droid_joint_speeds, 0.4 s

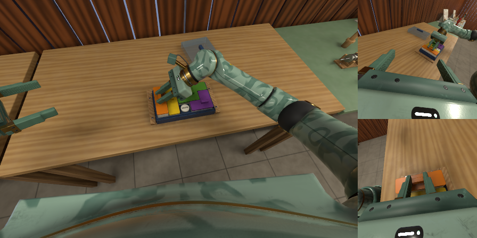R joints 54 22 -57 89 -112 74 -73, 474 39 76, -9 79 -60, 99 12 0, 29. L joints -24 48 39 126 133 -67 144, 391 328 211, 60 -75 -28, -78 -63 0, 110. Torso joints 312. Base. Camera 141 -5 509, 47 -4 -88, -8 -100 0

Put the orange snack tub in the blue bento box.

[-0.04, -0.01, -0.01, -0.06, 0.01, -0.04, -0.07, 0.81, 0.00, 0.00, 0.00, 0.00, 0.00, 0.00, 0.00, 0.00, 0.000, 0.000, 0.000, 0.000]
